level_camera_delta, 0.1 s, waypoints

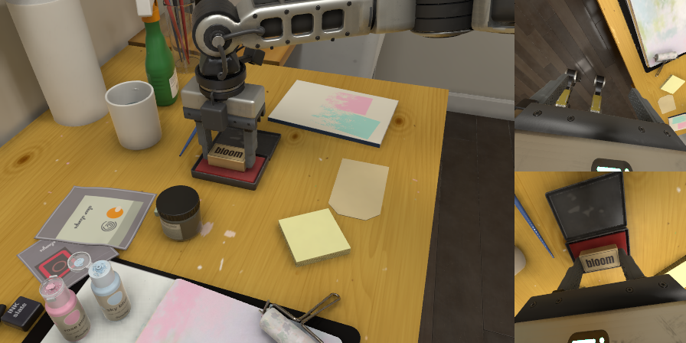R -59 438 536, 0 100 0, 95 0 -32, 61. L 182 236 58, 0 100 0, -43 0 90, 110. Camera 473, -2 66 75, 100 3 0

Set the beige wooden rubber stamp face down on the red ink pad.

R500502500500498500490
